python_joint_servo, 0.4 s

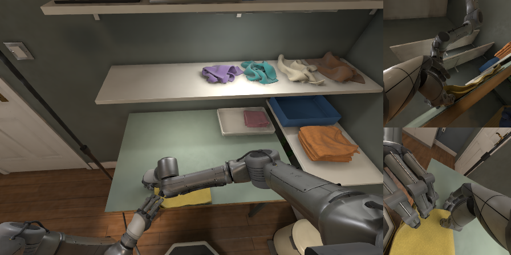R joints 45 11 -92 85 30 -45 28, 437 150 820, -4 -13 -99, 31 94 -13, 29, tips 15 28 134, 25 72 136, 6 74 135, -11 73 131. L joints 20 38 -104 66 -107 -87 159, 352 130 843, 75 -52 -41, -34 23 -91, 46, tips 14 -20 134, 25 -81 135, 7 -82 135, -11 -83 131. Torso joints 928. Base. Camera 131 -2 1623, 65 -4 -76, -6 -100 0
right.servo_j([0.793, 0.194, -1.613, 1.483, 0.532, -0.786, 0.492])
right.gripper.move(0.029)
right.move_thumb(0.015, 0.028, 0.134)
right.move_index(0.025, 0.072, 0.136)
right.move_middle(0.006, 0.074, 0.135)
right.move_ring(-0.011, 0.073, 0.131)
left.servo_j([0.341, 0.655, -1.822, 1.160, -1.871, -1.511, 2.771])
left.gripper.move(0.046)
left.move_thumb(0.014, -0.020, 0.134)
left.move_index(0.025, -0.081, 0.135)
left.move_middle(0.007, -0.082, 0.135)
left.move_ring(-0.011, -0.083, 0.131)
torso.move(0.928)
base.move(0.000, 0.000, 0.000)

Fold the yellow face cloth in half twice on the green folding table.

right.servo_j([0.781, 0.212, -1.616, 1.495, 0.522, -0.782, 0.492])
right.gripper.move(0.006)
right.move_thumb(0.016, 0.035, 0.134)
right.move_index(0.025, 0.063, 0.136)
right.move_middle(0.007, 0.074, 0.136)
right.move_ring(-0.011, 0.065, 0.131)
left.servo_j([0.328, 0.636, -1.820, 1.107, -1.878, -1.525, 2.798])
left.gripper.move(0.032)
left.move_thumb(0.014, -0.025, 0.134)
left.move_index(0.025, -0.073, 0.135)
left.move_middle(0.007, -0.073, 0.135)
left.move_ring(-0.011, -0.074, 0.131)
